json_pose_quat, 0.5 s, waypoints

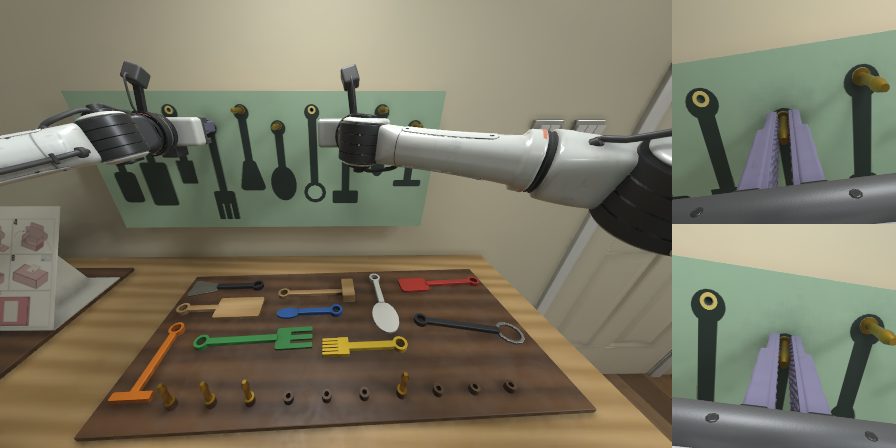R 760 -35 455, 100 2 2, 2 -100 0, 11. L 758 308 454, 100 2 0, 2 -100 0, 11. Base. Head -1 27. Camera 163 -1 491, 89 -1 -45, -1 -100 0
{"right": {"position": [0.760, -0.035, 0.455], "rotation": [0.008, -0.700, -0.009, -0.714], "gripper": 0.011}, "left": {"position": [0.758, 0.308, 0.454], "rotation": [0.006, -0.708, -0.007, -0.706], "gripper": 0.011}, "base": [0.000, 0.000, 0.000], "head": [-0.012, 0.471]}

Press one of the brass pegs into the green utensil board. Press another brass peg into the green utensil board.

{"right": {"position": [0.755, -0.035, 0.454], "rotation": [0.008, -0.703, -0.009, -0.711], "gripper": 0.035}, "left": {"position": [0.755, 0.308, 0.454], "gripper": 0.034}, "base": [-0.001, 0.000, 0.000]}
